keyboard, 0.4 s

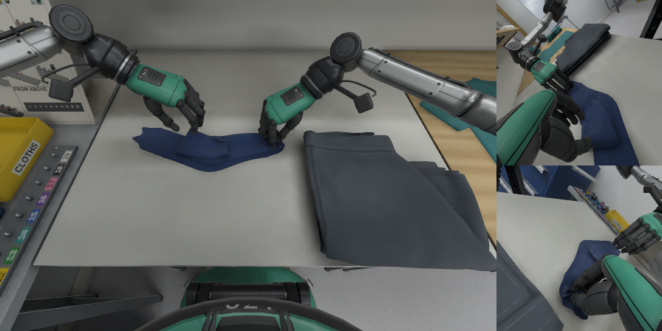R 66 394 304, -12 99 -4, -93 -12 -34, 0, tips 15 40 125, 21 53 126, 4 53 126, -13 47 122, -28 48 109. L -144 344 302, 13 99 -1, -98 13 14, 28, tips 15 -26 124, 21 -69 125, 4 -69 125, -12 -70 121, -28 -72 109. Base. Head 0 48. Camera 1211, 0 86 51, 100 0 0

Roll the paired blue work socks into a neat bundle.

L> a59 w13 e4 j2 x3 thumb 0 -2 0 index 0 2 0 middle 0 2 0 ring 0 1 0 little 0 1 0
